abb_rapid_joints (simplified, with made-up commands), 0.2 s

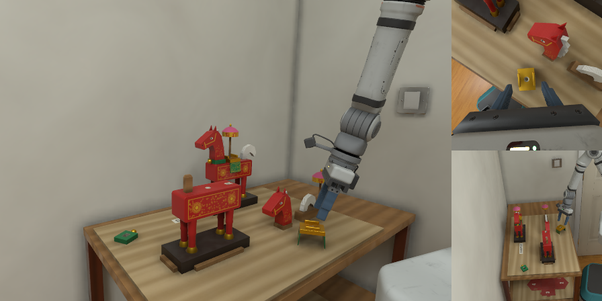R joints 3 24 138 64 17 -119, 444 40 920, 18 26 -95, 82 -58 0, 61. Torso joints 554. Camera -80 515 1177, 91 -38 -17, -38 -92 2
MoveAbsJ [2.9,23.9,138.5,63.8,17.1,-118.9], v10, fine, tool0;
g_MoveTo 61.1;
Set_torso [553.5];

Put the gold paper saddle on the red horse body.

MoveAbsJ [2.7,23.8,138.5,63.3,16.9,-118.3], v10, fine, tool0;
